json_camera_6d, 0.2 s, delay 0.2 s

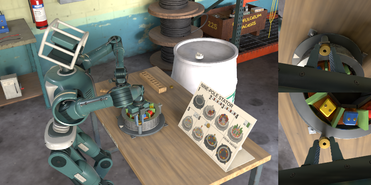R 2 166 1689, 5 85 52, 84 -32 44, 24. L -99 64 1862, 5 84 54, 78 -37 51, 24. Base. Camera 1130, -5 -85 -53
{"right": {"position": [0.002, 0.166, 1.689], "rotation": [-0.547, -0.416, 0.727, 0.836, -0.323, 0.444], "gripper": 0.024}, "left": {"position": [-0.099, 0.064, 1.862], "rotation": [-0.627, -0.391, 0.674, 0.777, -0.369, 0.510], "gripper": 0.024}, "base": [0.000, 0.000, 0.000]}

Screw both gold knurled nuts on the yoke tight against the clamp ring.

{"right": {"position": [0.002, 0.166, 1.689], "rotation": [-0.546, -0.416, 0.727, 0.836, -0.323, 0.444], "gripper": 0.000}, "left": {"position": [-0.100, 0.064, 1.862], "rotation": [-0.613, -0.393, 0.685, 0.788, -0.361, 0.498], "gripper": 0.000}, "base": [0.000, 0.000, 0.000]}
